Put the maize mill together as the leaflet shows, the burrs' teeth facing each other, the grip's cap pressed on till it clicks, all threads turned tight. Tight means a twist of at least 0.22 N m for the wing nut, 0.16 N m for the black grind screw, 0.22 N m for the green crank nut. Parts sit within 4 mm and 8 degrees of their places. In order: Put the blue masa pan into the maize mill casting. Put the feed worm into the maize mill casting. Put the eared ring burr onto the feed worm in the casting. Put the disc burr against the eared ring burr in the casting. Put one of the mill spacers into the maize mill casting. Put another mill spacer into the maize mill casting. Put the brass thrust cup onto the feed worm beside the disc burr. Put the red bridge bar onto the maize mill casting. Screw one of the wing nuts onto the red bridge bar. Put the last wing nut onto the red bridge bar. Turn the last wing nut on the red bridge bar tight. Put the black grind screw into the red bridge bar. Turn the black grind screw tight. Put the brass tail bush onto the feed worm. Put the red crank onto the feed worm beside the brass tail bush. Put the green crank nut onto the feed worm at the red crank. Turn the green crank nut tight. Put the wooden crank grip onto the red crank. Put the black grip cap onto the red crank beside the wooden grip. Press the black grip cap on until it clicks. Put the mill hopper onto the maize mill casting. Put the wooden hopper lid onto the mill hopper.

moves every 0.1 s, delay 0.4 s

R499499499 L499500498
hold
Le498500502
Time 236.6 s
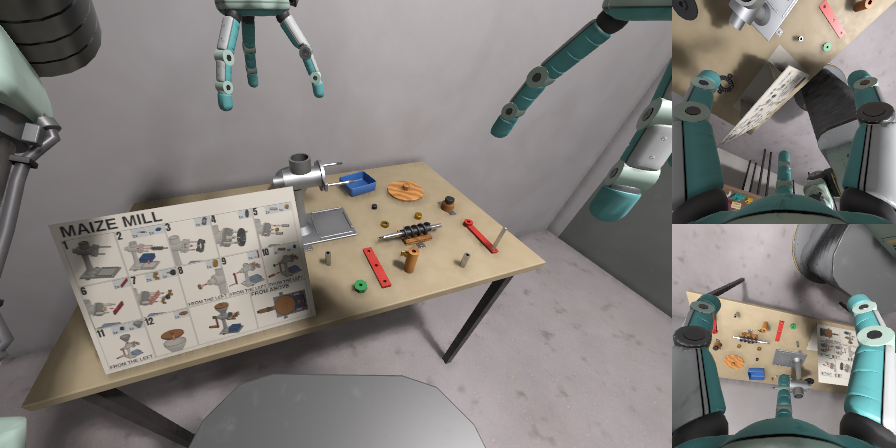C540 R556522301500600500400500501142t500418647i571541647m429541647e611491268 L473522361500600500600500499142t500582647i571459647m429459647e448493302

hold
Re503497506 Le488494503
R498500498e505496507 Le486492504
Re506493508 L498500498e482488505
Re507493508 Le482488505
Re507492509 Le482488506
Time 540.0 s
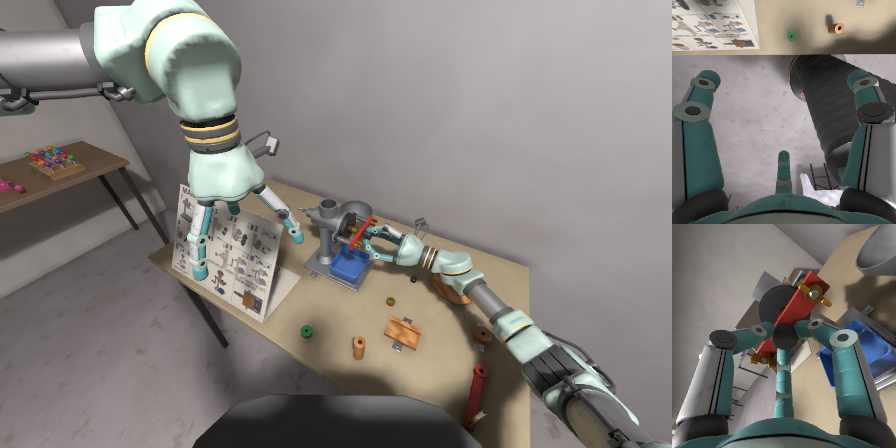C540 R526624384414500551497600495026t500479646i520510646m483510646e595615286 L465566323500600500600500499142t500582647i571459647m429459647e399512300

R500499498442500534500t500520490i474487485m522488486
R500499498442500534500t500520489i474486484m524488485
R500499498442499534500
R500499498441499535500
R500499497441499535500
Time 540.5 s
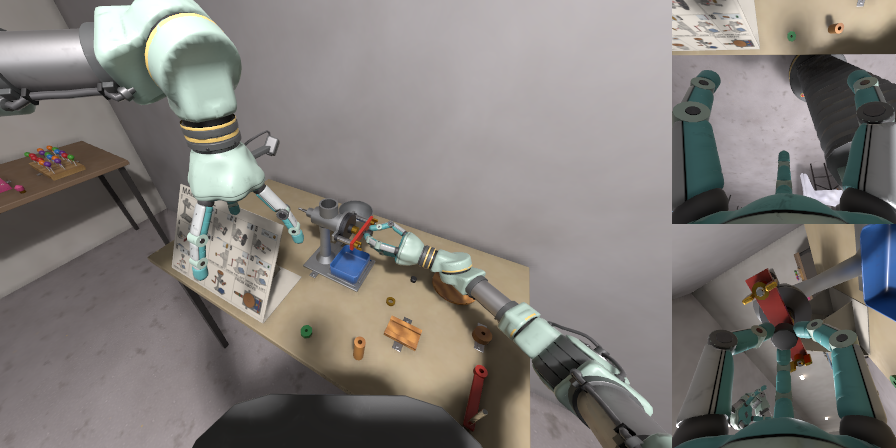C540 R526623384414500551455549425025t500480646i519510646m483509646e599611288 L465566323500600500600500499142t500582647i571459647m429459647e399512300

R499499497441500535500
R499499497441500534500t500521489i473485483m525487484
R499499497442500534500
R499498497442500535500
R499498497442500535500
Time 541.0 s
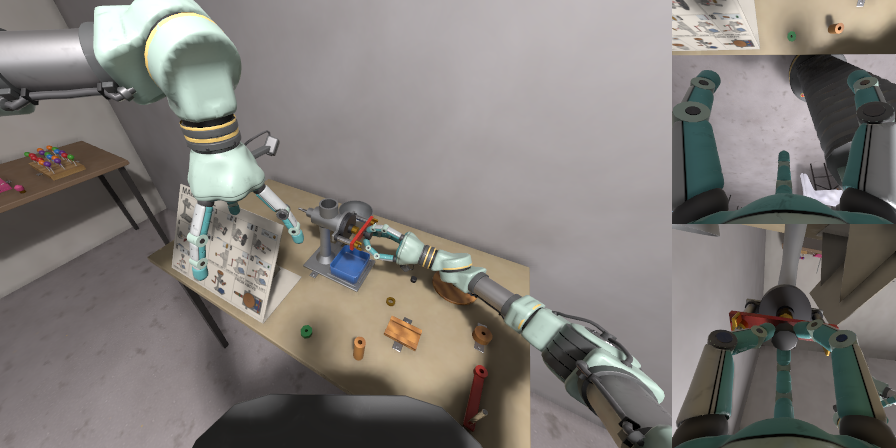C540 R526624384414500551455454424024t500480646i518510646m483509646e602606290 L465566323500600500600500499142t500582647i571459647m429459647e399512299

R499498497441499535500
R499498497442499535500
R499498497442499535500
R499497497442500535500
R500497497441500535500
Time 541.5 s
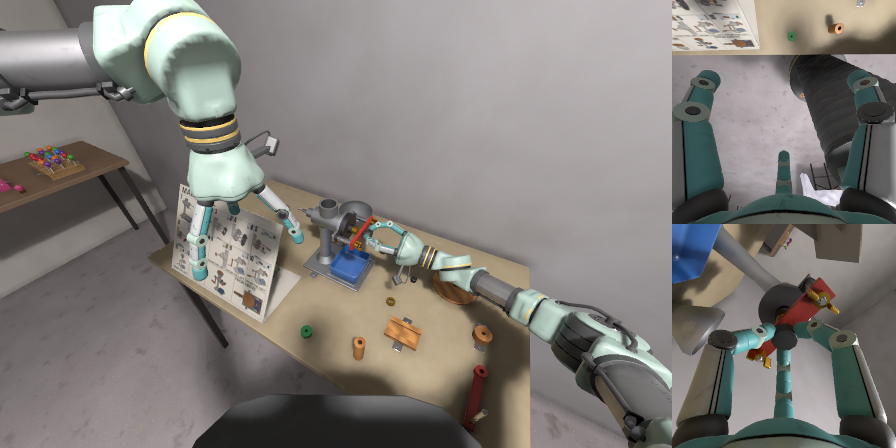C540 R526624384414500552495400492024t500480646i518511646m483509646e604600293 L465566322500600500600500499142t500582647i571459647m429459647e398512299

R500497497441500535500
R500497498442500535500e497480514
R500497498442500535500t500520490i474484484m525488485
R500497498442499535500
R500497498442499535500
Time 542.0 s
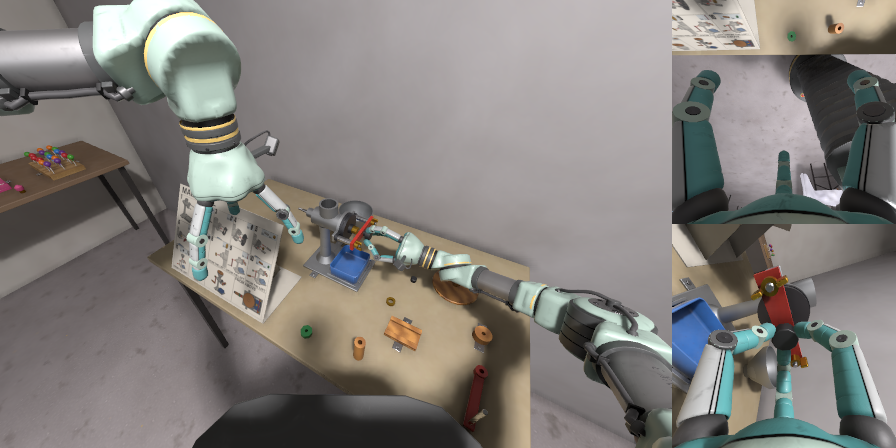C540 R526624384414500551540438567024t500481646i518511646m483510646e606594296 L465566322500600500600500499142t500582647i571459647m429459647e399512299

R500497498442500534500
R500497498445500532500
R500497499460500523500
Rt500517492i477486486m521489488
R501498499t500515493i478487488m519490489
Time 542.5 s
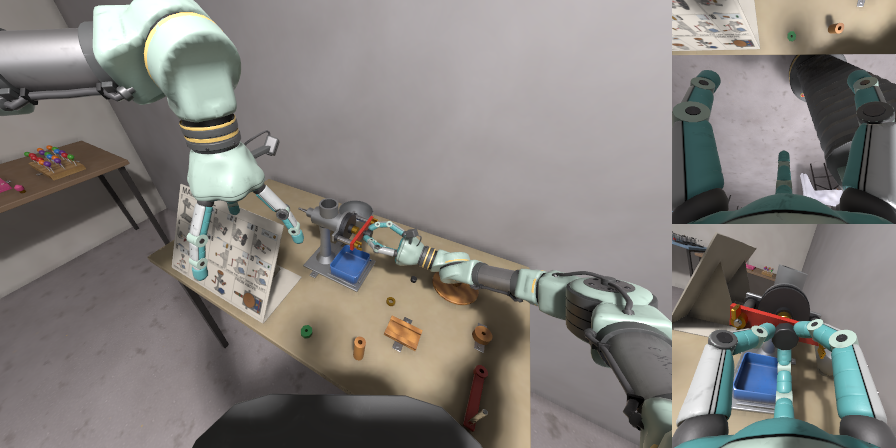C540 R526624384414500551548532581024t500481646i519510646m483510646e605586301 L465566323500600500600500499142t500582647i571459647m429459647e399512299

R501498499499500501500t500514494i480488489m517491491
Rt500516493i478487487m520490489
Rt500518491i475486485m522489487
R500498498501500499500t500510496i487492494m512494494
R500498498503500498500t500500499i500500501m501500500
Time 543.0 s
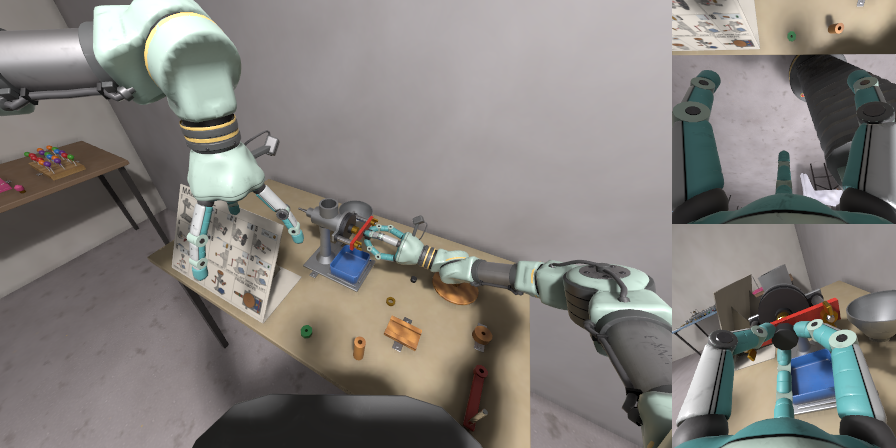C540 R526624384414500551531580551025t500480646i519510646m483510646e604582303 L465566323500600500600500499142t500582647i571459647m429459647e399512299

R500498499506500497500t500498500i501501500m499501500
R500498499509500495500t500497500i502501500m498501500
R500498499519500489500t500497500i503501499m498502499
R500498498534500480500t500497500i503501500m498502500
R499499498548500472500m498502500
R499499498556500467500
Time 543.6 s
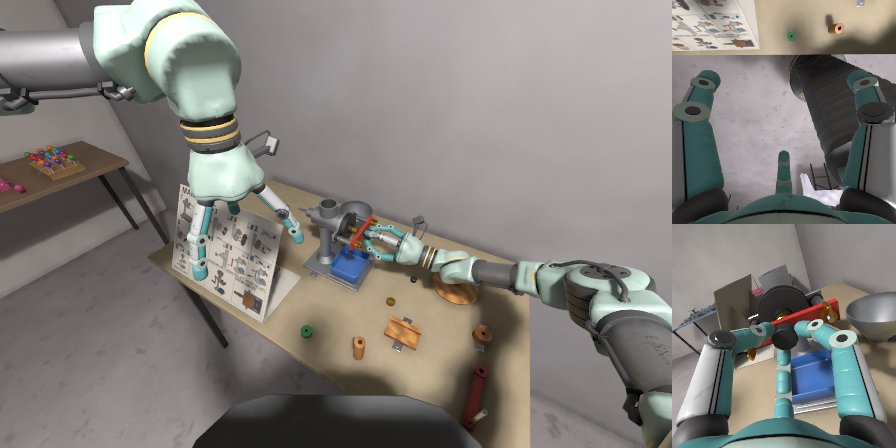C540 R526624384414500551532578553028t500479646i520511647m481511646e604582303 L465566323500600500600500499142t500582647i571459647m429459647e399512299

R499499499558500466500t500499500
R500498499559500465500t500499500m499500500
R500499499558500465500t500499500i500501500m499500500
R500499498559500465500t500499500
R500498498558500466500
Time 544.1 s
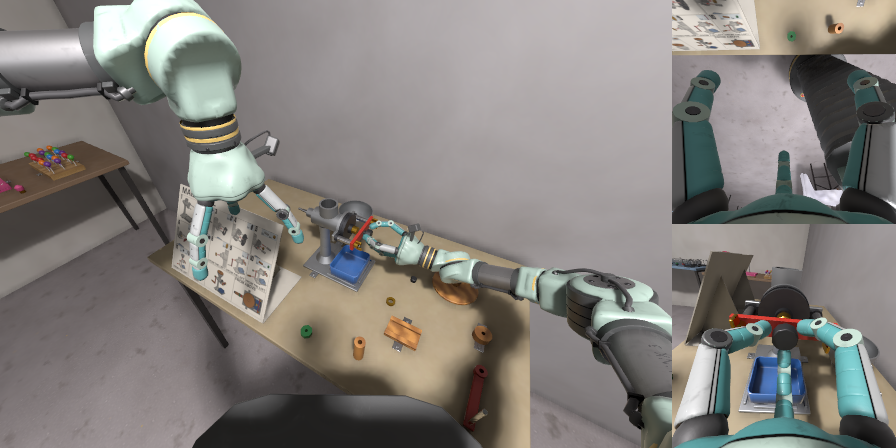C540 R526624384414500551548532582035t500475646i523513647m478513646e605586301 L465566323500600500600500499142t500582647i571459647m429459647e399512299

R500498498559500466500
R500498499558500466500
R499499499558500465500
R499498499558500465500
R499498499559500465500
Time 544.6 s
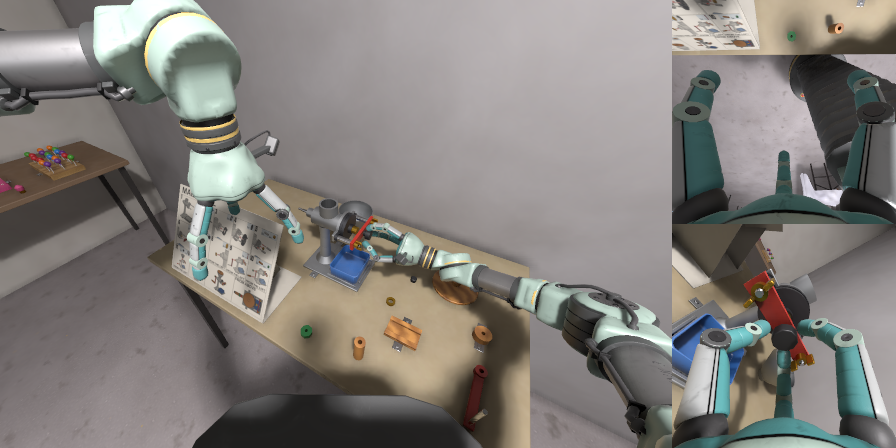C540 R526624384414500551540437567037t500474646i523513647m477513646e606593297 L465566323500600500600500499142t500582647i571459647m429459647e398512299

R499498498559500466500
R500499498559500466500
R500499499558500466500
R500499499558500466500
R500498499558500466500
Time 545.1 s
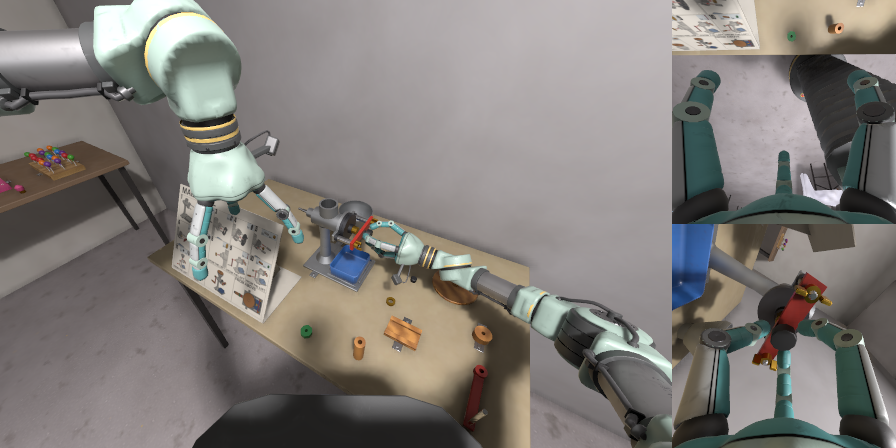C540 R526624384414500551495401491037t500473646i523513647m477513646e605599293 L465566323500600500600500499142t500582647i571459647m429459647e398512299

R500498499559500465500
R500498499559500465500
R499498498559500466500
R499498498558500466500
R500499498558501466500
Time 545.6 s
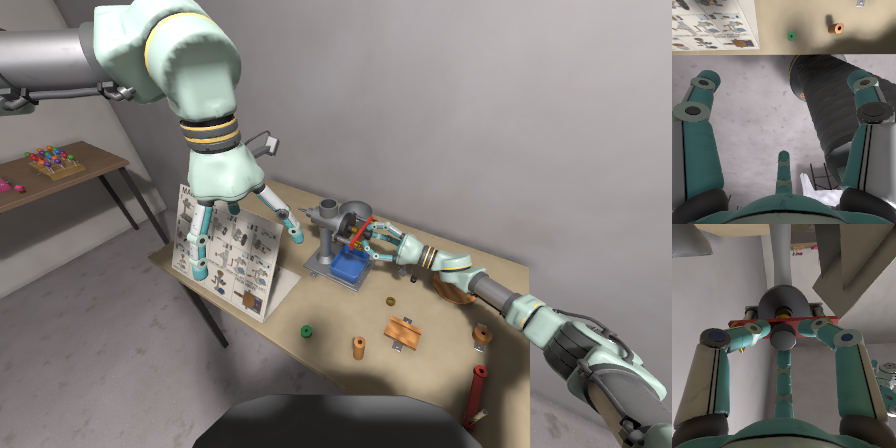C540 R526624384414500551455454423037t500473646i523513647m477513646e602606290 L465566323500600500600500499142t500582647i571459647m429459647e398512300

R500498499559501466500
R500499499559500466500
R500498499559500465500
R500499499558500465500
R499498499558500465500
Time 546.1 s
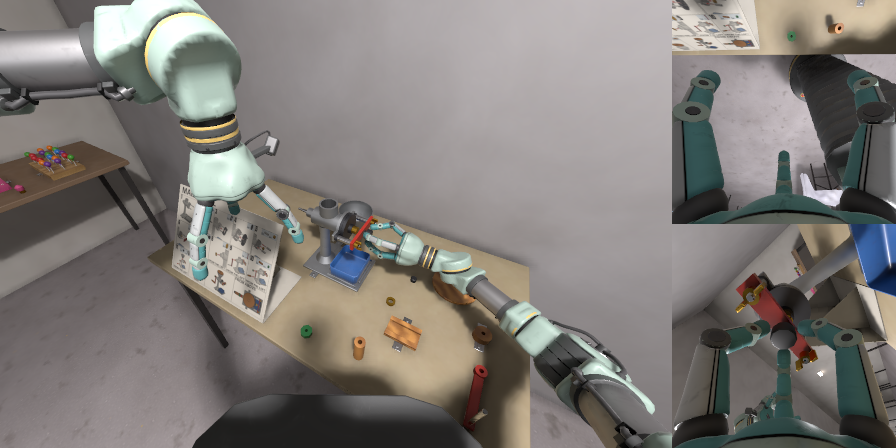C540 R526623384414500551456550425037t500473646i523513647m477513646e599611288 L465566323500600500600500499142t500582647i571459647m429459647e399512300

R499499499558500466500
R499499498549500472500
R499498498530500483500
R500498499513500492500
R500498499
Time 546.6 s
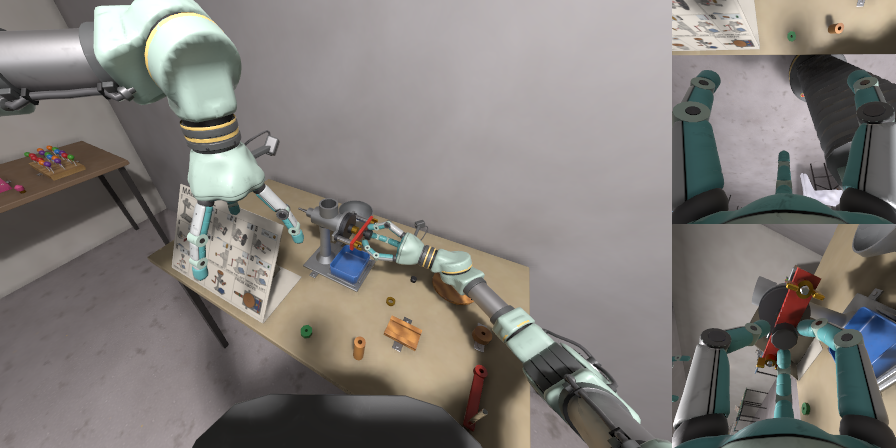C540 R526624384414500551498600495037t500473646i523513647m477513646e595615286 L465566323500600500600500499142t500582647i571459647m429459647e399512300

hold
hold
R500498498498500501500t500504500i496497499m503498500
R500498498496500503500i495497500m504498500
R500498498493500505500t500504500
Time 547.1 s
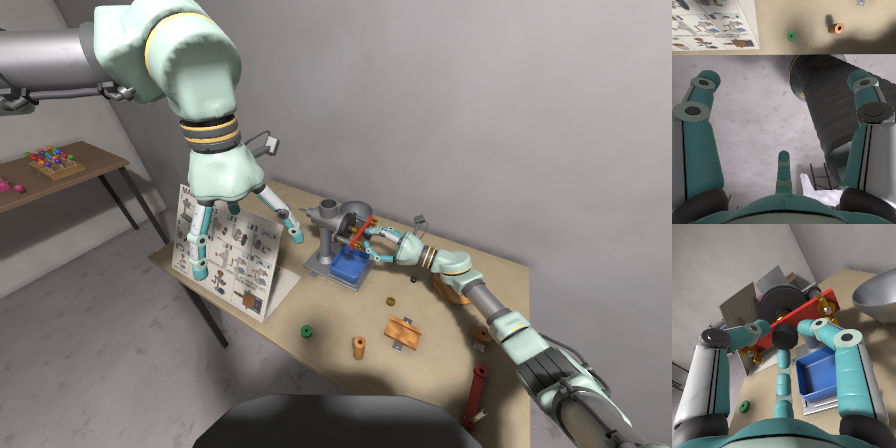C540 R526624384414500551523590538037t500473646i523513647m477513646e593617285 L465566323500600500600500499142t500582647i571459647m429459647e399512300

R500499499488500507500t500504500i500500501m504498500
R499499499474500515500t500504500i501500499m504498500
R499498499459500524500t500501500i497499499m501500500e506491506
R500498499448500531500t500507497i486492494m509494495
R500498499444500533500t500514493i478488489m516490490
R500499499443500534500t500516492i477488487m519488488
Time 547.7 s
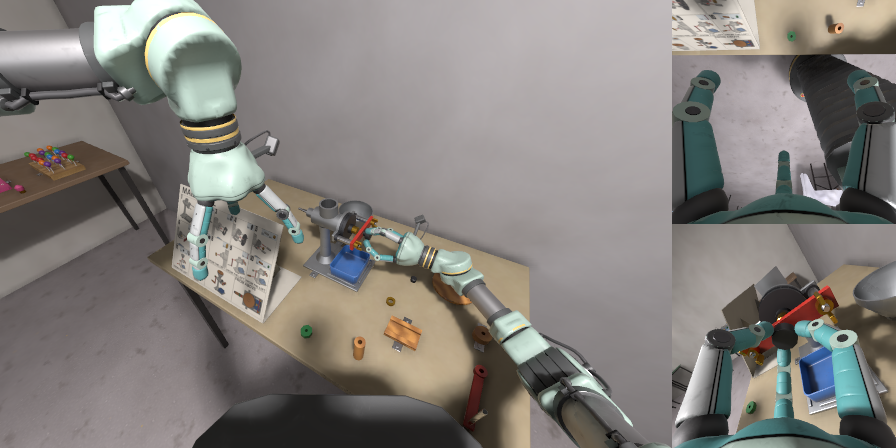C540 R526624384414500551518593531029t500478646i520511647m481511646e594617285 L465566323500600500600500499142t500582647i571459647m429459647e399512300

R500498498443500534500i478489488
R500498498442500534500t500517492i477488487m520489489
R500499498442500534500t500515493i479489489m518490490
R500499498442500534500t500516492i478488488m519489489
R500499498443500534500t500518491i475487486m521488487
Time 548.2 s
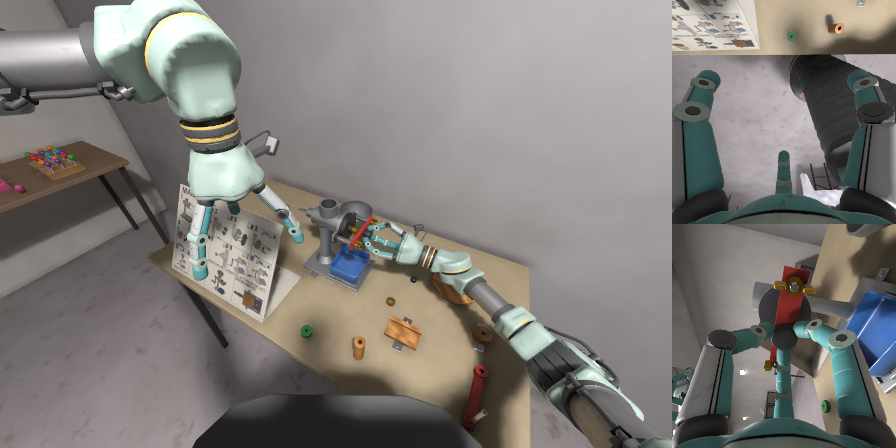C540 R526624384414500551478590463025t500479646i519510646m483510646e597613287 L465566323500600500600500499142t500582647i571459647m429459647e399512299

R500499498443500534500t500520489i473486483m524487485
R500499498443499534500t500522488i472485482m525486483
R500499498442499534500
R500499498442499534500m526487483
R500499497442500534500
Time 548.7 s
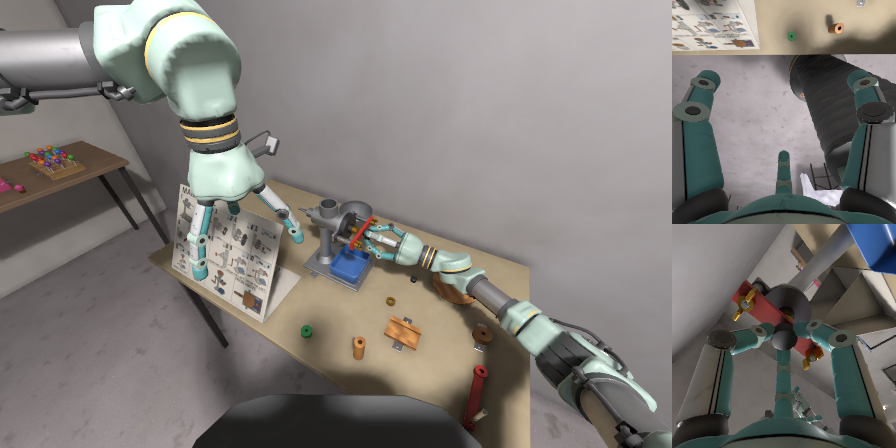C540 R526623384414500551449515415025t500479646i518510646m483509645e600609289 L465566323500600500600500499142t500582647i571459647m429459647e399512299

R500499497443500534500
R500499497443500534500
R500498497443500534500
R500498497442499534500
R500498497442499534500
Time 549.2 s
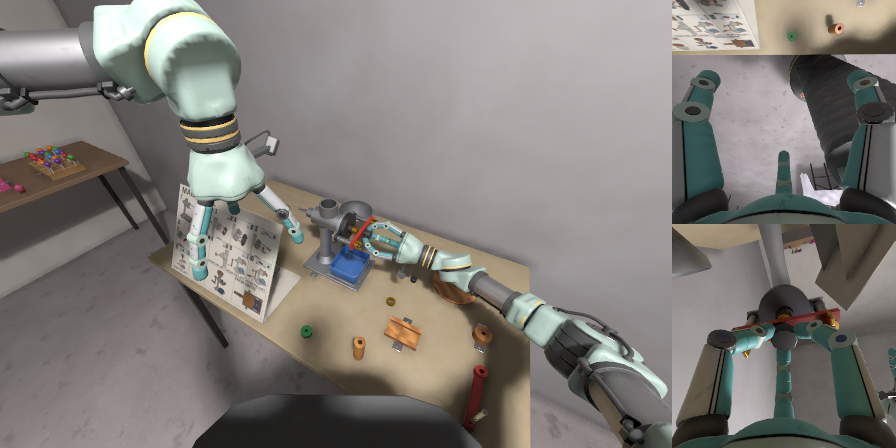C540 R526624384414500551466426442024t500480646i518510646m483509645e603604291 L465566323500600500600500499142t500582647i571459647m429459647e399512299

R500498497442499534500
R499498497443500534500
R500498497443500534500 L500499498
R500498497443500534500
R500497497442500534500i473483482
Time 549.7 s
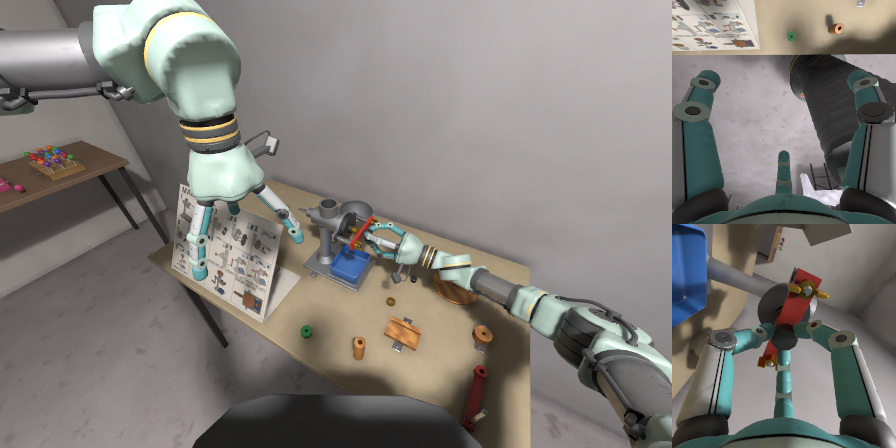C540 R526624384414500551512403520024t500480646i518510646m483510645e605598294 L465566322500600500600500499142t500582647i571459647m429459647e399512299

R500497497442500534500e497481513
R500497497442500534500
R500497498443500534500
R500498498443500534500
R500498498446500533500
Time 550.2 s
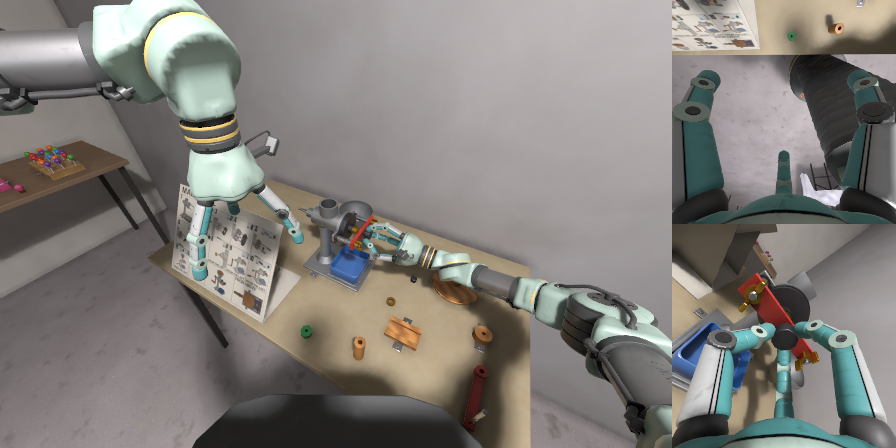C540 R526624384414500551548465581024t500480645i518510646m483510645e606592297 L465566322500600500600500499142t500582647i571459647m429459647e399512299

R500498498461500523500
hold
R501498498493500504500
hold
hold
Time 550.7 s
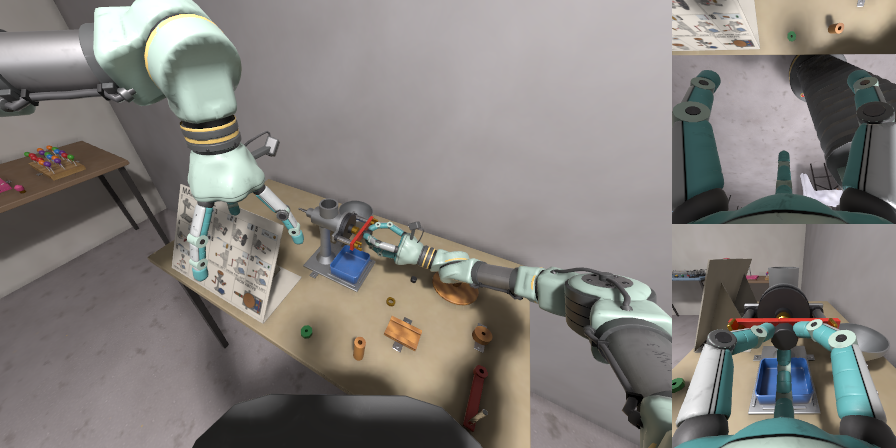C540 R526624384414500551542558570024t500480645i519510646m483510645e605585302 L465566322500600500600500499142t500582647i571459647m429459647e399512299

hold
R501498498503500499500t500511495i485491493m514492493
R501498498505500497500t500499500i499500500m501500500
R500498498508500496500t500498500i501501500m499501500
R500498498513500493500t500498500i502501500m498502500
R500498498527500484500t500497499i503501499m498502499
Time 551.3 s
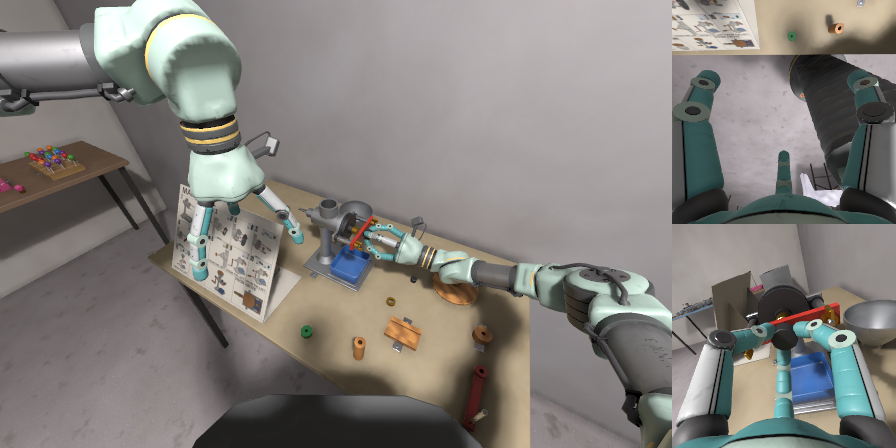C540 R526624384414500551534574557024t500480645i519510646m483510645e604583303 L465566323500600500600500499142t500582647i571459647m429459647e399512299

R500498499543500474500t500498500
R499498499554500468500
R499498499559500465500t500499500i502501500m498501500
R499498499560500465500t500499501m498501501
R500498499560500464500t500498500m498501501
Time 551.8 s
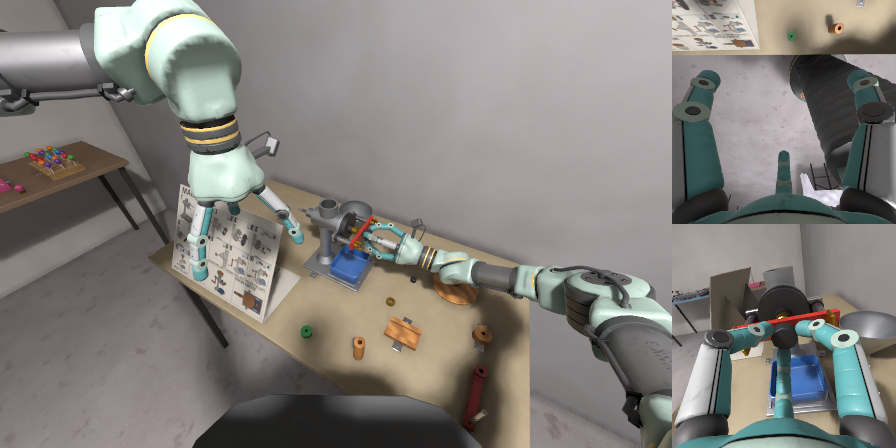C540 R526624384414500551540561568031t500477646i521512647m481511646e605585302 L465566323500600500600500499142t500582647i571459647m429459647e398512300

R500499498560500464500t500498501m498501501
R500499498560500464500
R499498498560500465500
R499498499560500465500
R499498499560500465500
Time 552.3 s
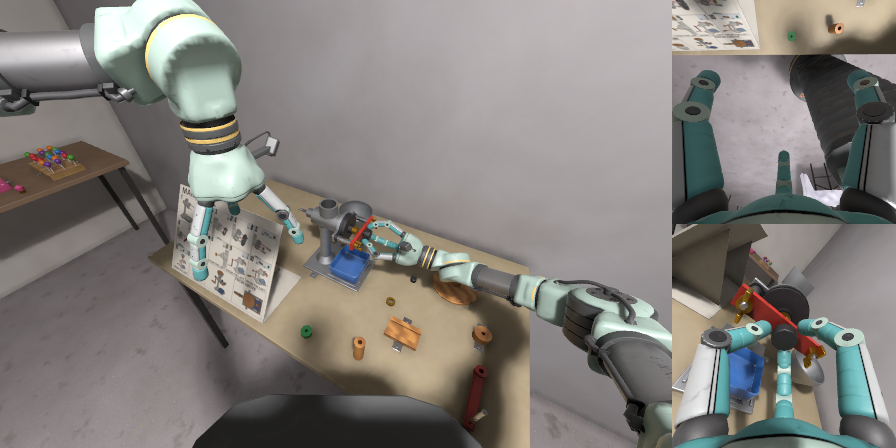C540 R526624384414500551549470582036t500475646i523513646m478513646e605591298 L465566323500600500600500499142t500582647i571459647m429459647e398512300

R500499499560500464500
R500499499560500464500
R500498499560500464500
R500498498560500465500
R500498498560500465500
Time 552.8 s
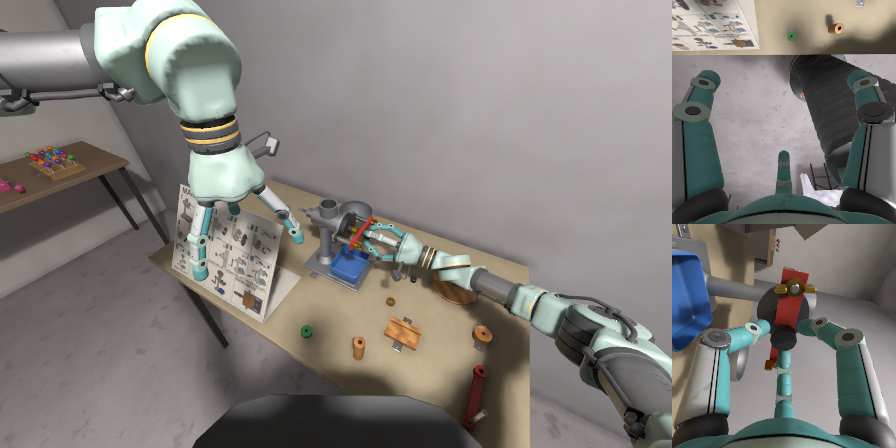C540 R526624384414500551513403521038t500473647i524513646m477513646e605598294 L465566323500600500600500499142t500582647i571459647m429459647e398512300

R499499498560500465500
R499498499560500464500
R500499499560500464500
R500498499560500465500
R500498499560500465500
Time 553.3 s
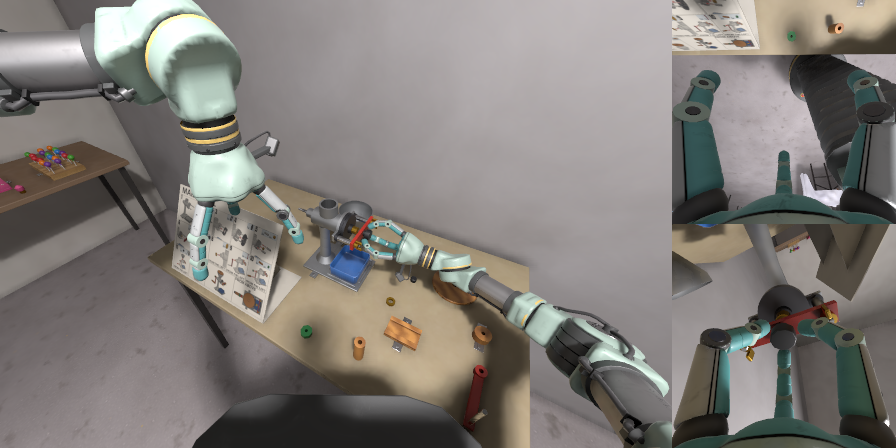C540 R526624384414500551464429439038t500473647i524513646m477513646e603604291 L465566323500600500600500499142t500582647i571459647m429459647e398512300

R500499498560500465500
R500498498561500465500
R499499498557500466500
R500498499541500476500
hold
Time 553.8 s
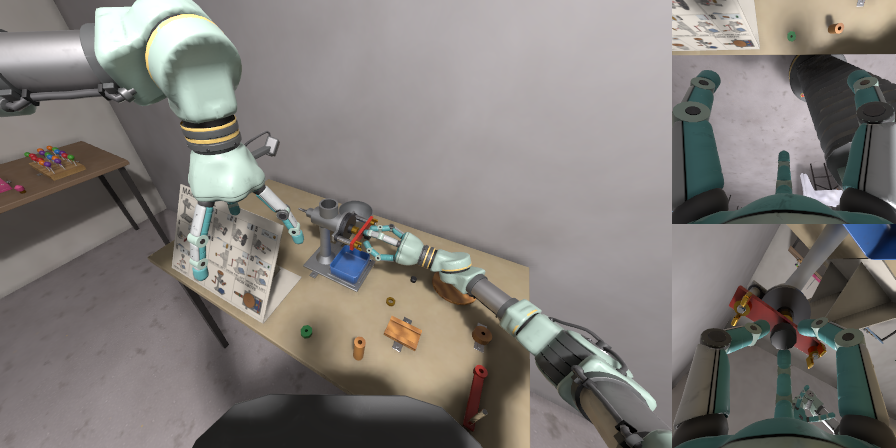C540 R526624384414500551451523416038t500473647i524513646m477513646e599610289 L465566323500600500600500499142t500582647i571459647m429459647e398512300

hold
hold
hold
R499498499500500500500
hold
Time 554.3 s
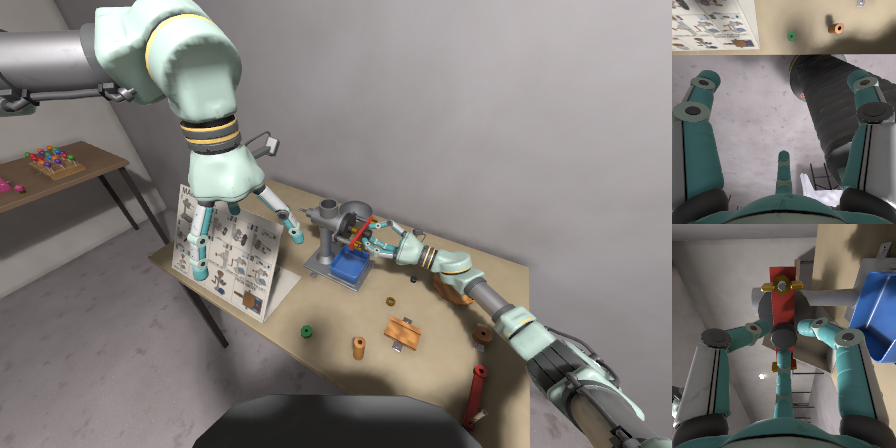C540 R526624384414500551475587457038t500473647i524513646m477513646e597614287 L465566323500600500600500499142t500582647i571459647m429459647e399512300

hold
R499498500
hold
R499498499
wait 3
R500498499499500501500t500504500i497499500m503498500
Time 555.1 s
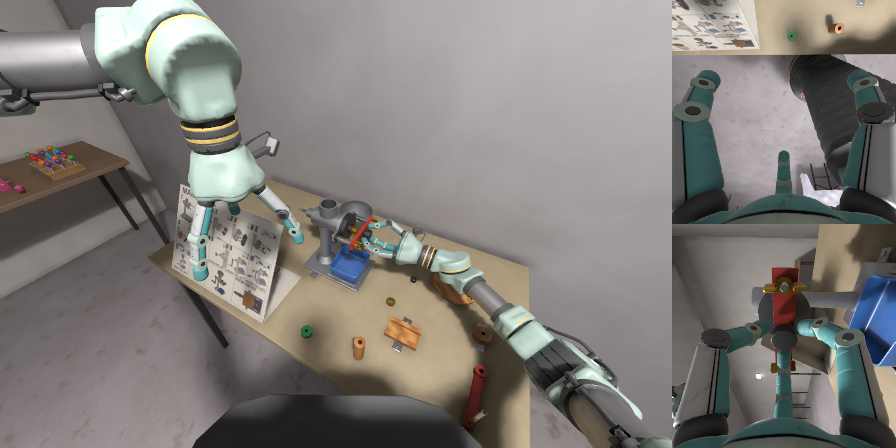C540 R525624385414500551475587458038t500473647i524513646m477513646e596614287 L465566323500600500600500499142t500582647i571459647m429459647e399512300

R500498499496500502500t500505500i492496500m504498500
R500498499493500504500t500505500i496498500m504498500
R500498499488500507500t500505500i496498500m504498500e502496504
R499498498474500516500t500501500i501501500m504498500
R499499498458500525500t500501500i499500500m500499500
R499499498446500532500t500509496i487494494m510493495
R500499499442500534500t500517492i479488489m517489490
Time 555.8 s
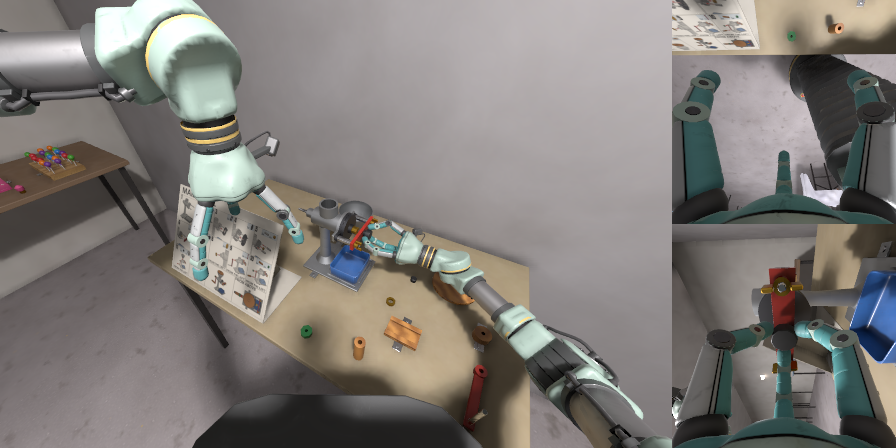C540 R526624385414500551473584453029t500478647i520511647m480512646e596613287 L465566323500600500600500499142t500582647i571459647m429459647e398512300

R500499499441500535500t500519491i477487487m520488488
R500499499441500535500t500516493i481489490m517490491
R500499498440500535500
R500499498440500535500
R500499498440500535500t500517492i480488489m518489489
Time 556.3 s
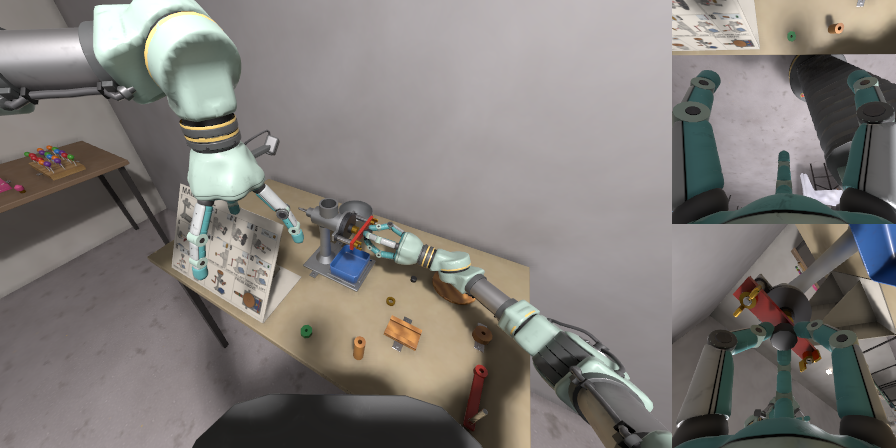C540 R525623385414500551451524416025t500479647i518510646m483510646e599610289 L465566323500600500600500499142t500582647i571459647m429459647e399512299

R500499498442500534500t500519491i478487487m521488488
R500499498450500529500t500521489i476485485m523487485
R500499498459499524500t500522489i475485484m524486485
R500499498466499520500
R500499497469500519500
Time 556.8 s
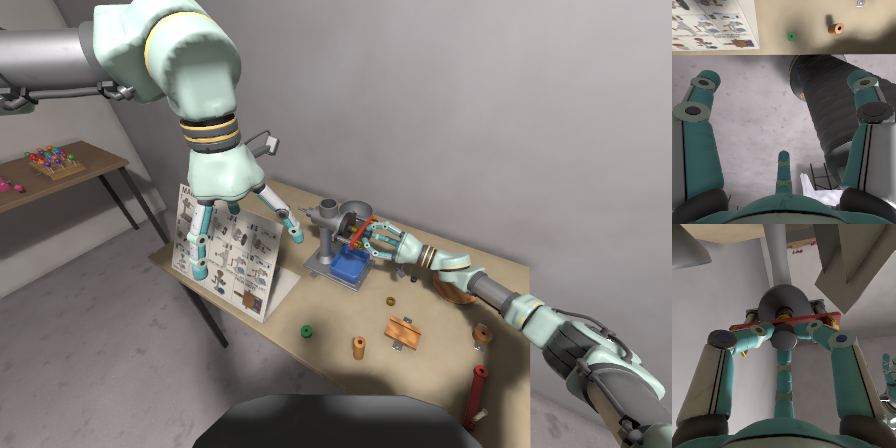C540 R525623385414500551463430438025t500479646i518511646m483510646e602605291 L465566323500600500600500499142t500582647i571459647m429459647e399512299

R500498497469500518500
R500498497469500518500e501489507
R500498497469500518500
R500498497470500518500
R500498497470500519500
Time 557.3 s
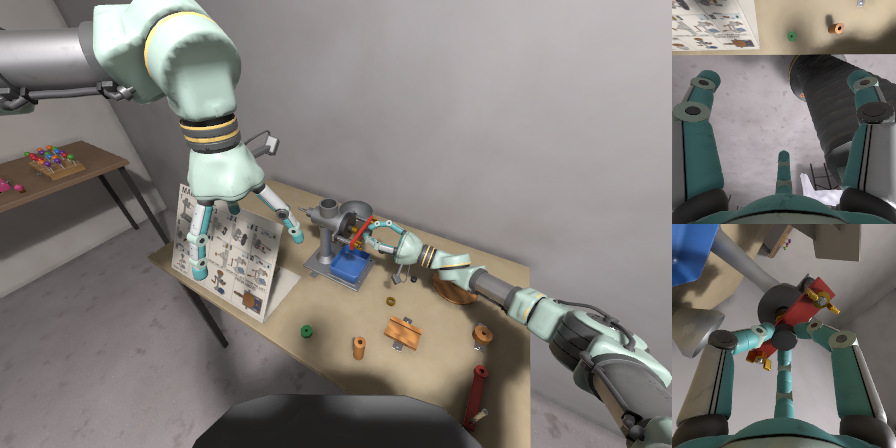C540 R526623385414500551494401489025t500480646i518511646m483510646e604601293 L465566323500600500600500499142t500582647i571459647m429459647e399512299

R500498497470500519500t500520489i476484484m523486485
R500498497469499519500
R500498497469499518500
R500498497469499518500
R500497497470500518500
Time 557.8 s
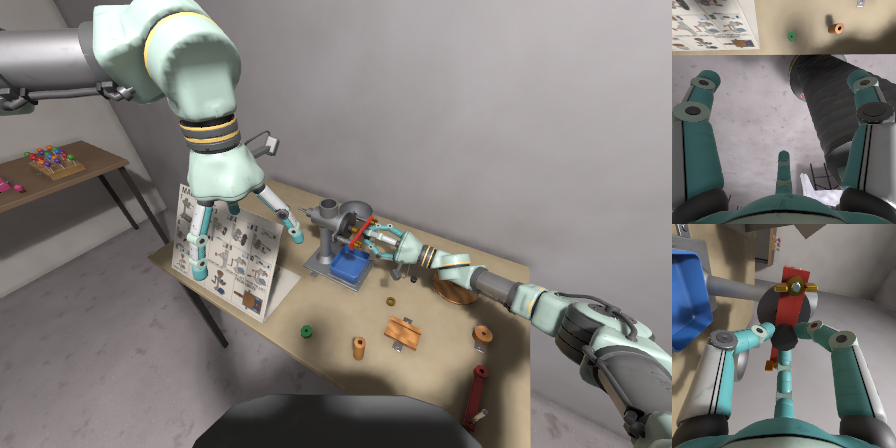C540 R525624385414500552520408534025t500480646i518511646m483510646e605597295 L465566322500600500600500499142t500582647i571459647m429459647e399512299

R499497497470500518500t500521489i473485483m522483485
R499497497471500518500
R499496497476500515500i470488483m520481485
R499496497482500511500
R500496497487500508500i469491482m518479485
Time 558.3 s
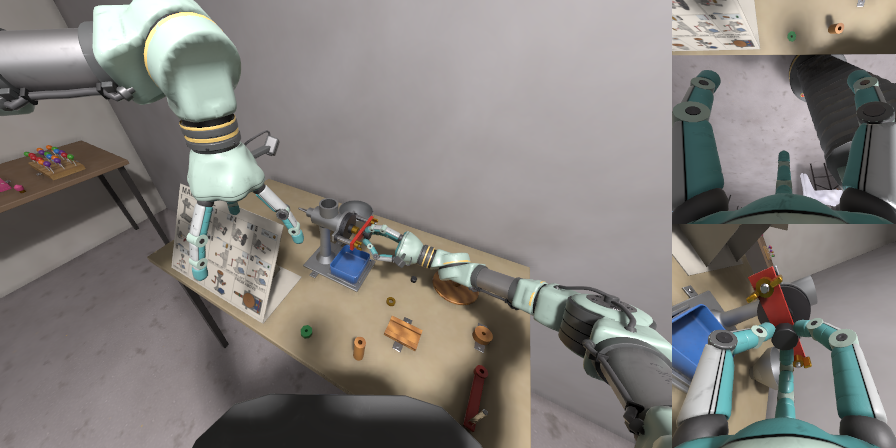C540 R526624385414500551541440569025t500480646i520509646m486513645e605593297 L465566322500600500600500499142t500582647i571459647m429459647e399512299

R500497498489500507500i469492483m517477485
R500497498490500507500
R500498498501500499500t500520490i469495484m515475486
hold
Ri468496483m515474485
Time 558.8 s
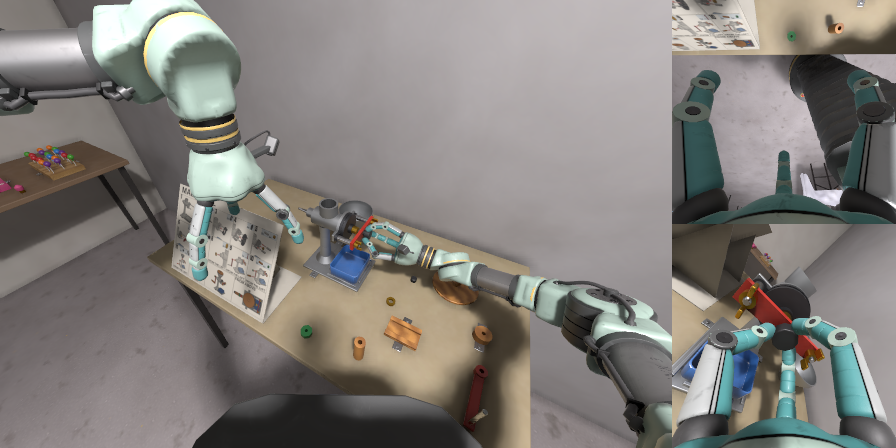C540 R525624384414500551549471582025t500481646i521506646m487515645e605591298 L465566322500600500600500499142t500582647i571459647m429459647e399512299

hold
hold
Rt500516492i475494487m515479488
Rt500506498i490498497m506493497
R500499499t500499500i501500500m499500500
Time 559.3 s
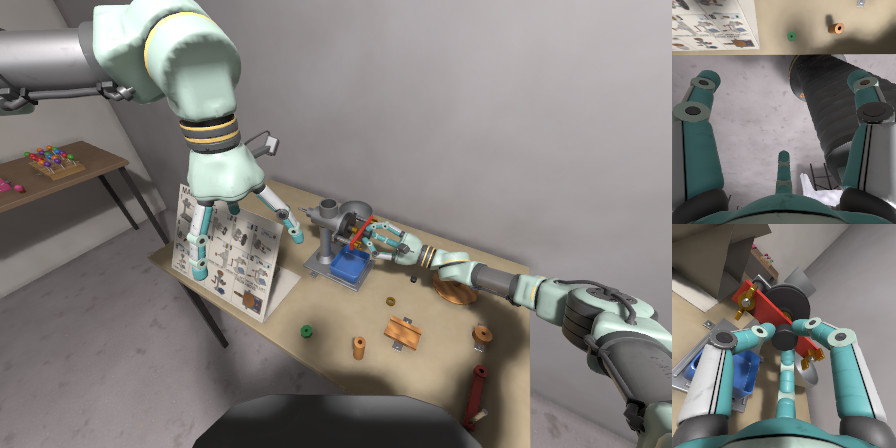C540 R525624385414501551549472582024t500480646i520507646m485514646e605591298 L465566323500600500600500499142t500582647i571459647m429459647e399512299

Rt500498500i501501500m498501500
Rt500497500i502502500m497501500
Rt500496500i502503500m496501500
Rm497501500
Rt500498500
Ri500502500m497499500
Rt500499500i500502500m497498500
Ri500503500m497498500
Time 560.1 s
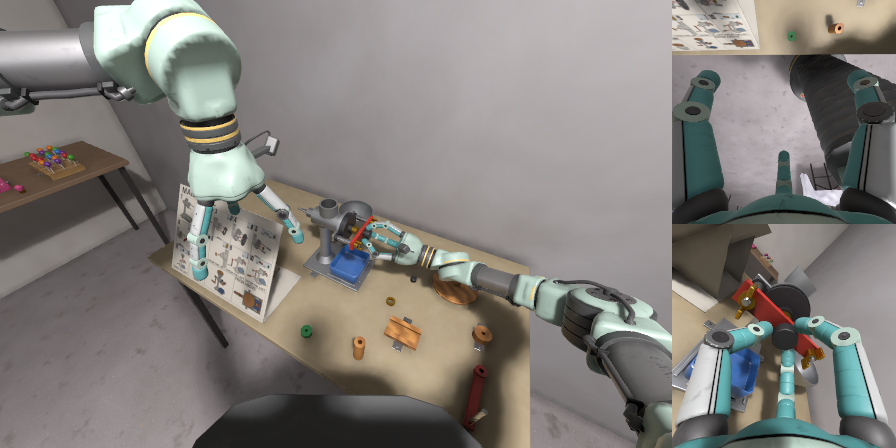C540 R525624385414501551549472582033t500476646i523509647m482516646e605591298 L465566323500600500600500499142t500582647i571459647m429459647e399512300

Rt500499500i500502500
Rm498499500
hold
R500498498
R509497492501500499500
R520495485501500497500
R526490478503500491500
R525483476505499484500
